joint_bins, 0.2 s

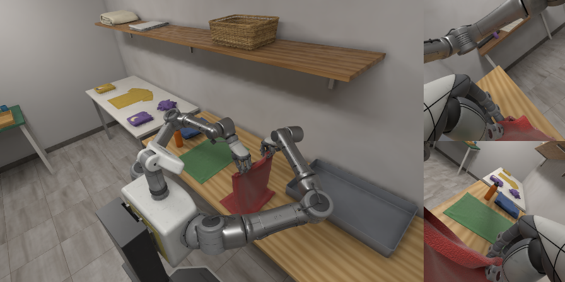R joints 77 53 -49 98 108 -70 -21, 654 -84 307, 1 9 -100, 13 99 9, 1, tips 18 47 131, 26 64 135, 6 65 135, -12 59 131. L joints 91 49 -60 124 109 -55 -3, 467 -58 327, -1 -9 -100, 13 99 -9, 0, tips 18 -47 132, 25 -63 135, 6 -62 135, -11 -58 132. Torso joints 692. Base. Camera -189 -608 1131, 54 61 -58, 70 -71 -9

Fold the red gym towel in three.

130 134 134 126 136 120 125 0 128 128 128 128 128 128 128 128 128 128 128 128 136 121 132 121 131 125 133 0 128 128 128 128 128 128 128 128 128 128 128 128 128 128 128 128
